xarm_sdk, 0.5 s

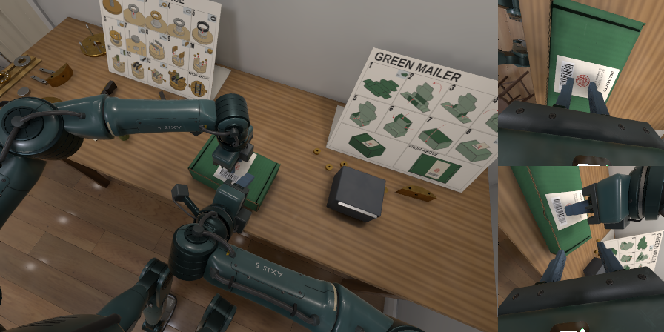R 468 -79 158, 75 0 -66, 66 -1 75, 60. L 544 -13 96, 1 1 -100, 100 -2 1, 28. Base. Camera 315 -157 648, 39 17 -90, 46 -89 3
right.set_servo_cartesian([467.6, -79.4, 158.3, 131.0, -0.3, 89.6])
right.set_gripper_position(464)
left.set_servo_cartesian([544.4, -13.1, 96.4, 179.5, -0.4, 89.1])
left.set_gripper_position(218)
base.move(0.0, 0.0, 0.0)

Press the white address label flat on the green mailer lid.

right.set_servo_cartesian([473.3, -180.7, 178.8, 149.3, -0.3, 89.7])
left.set_servo_cartesian([527.5, -12.0, 80.4, 179.7, -0.3, 89.2])
